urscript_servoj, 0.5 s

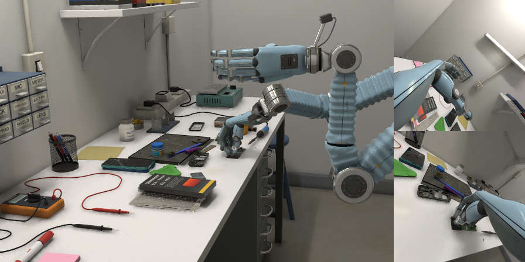R joints 65 26 -43 89 8 -99 78, 680 -78 24, 0 4 -100, 87 -50 -2, 1, tips 16 82 125, 25 98 128, 6 100 127, -11 94 123, -28 98 106. L joints 50 14 18 141 4 -93 94, 589 220 370, 74 -67 -2, -67 -74 4, 108, tips 16 -23 126, 25 -155 127, 7 -155 127, -11 -156 122, -28 -156 103. Torso joints 256. Camera 325 1392 519, 29 -92 -27, -95 -30 -3
servoj([1.1380, 0.4487, -0.7472, 1.5462, 0.1378, -1.7357, 1.3620]) # right
rq_move(254) # right
set_thumb([0.016, 0.082, 0.125]) # right
set_index([0.025, 0.098, 0.128]) # right
set_middle([0.006, 0.100, 0.127]) # right
set_ring([-0.011, 0.094, 0.123]) # right
set_little([-0.028, 0.098, 0.106]) # right
servoj([0.8781, 0.2506, 0.3193, 2.4642, 0.0622, -1.6151, 1.6372]) # left
rq_move(0) # left
set_thumb([0.016, -0.023, 0.126]) # left
set_index([0.025, -0.155, 0.127]) # left
set_middle([0.007, -0.155, 0.127]) # left
set_ring([-0.011, -0.156, 0.122]) # left
set_little([-0.028, -0.156, 0.103]) # left
set_torso([0.256])

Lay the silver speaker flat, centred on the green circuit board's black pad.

servoj([1.1361, 0.4459, -0.7488, 1.5430, 0.1351, -1.7324, 1.3637]) # right
rq_move(249) # right
set_thumb([0.016, 0.079, 0.126]) # right
set_index([0.025, 0.100, 0.127]) # right
set_middle([0.006, 0.102, 0.127]) # right
set_ring([-0.011, 0.099, 0.123]) # right
set_little([-0.027, 0.102, 0.106]) # right
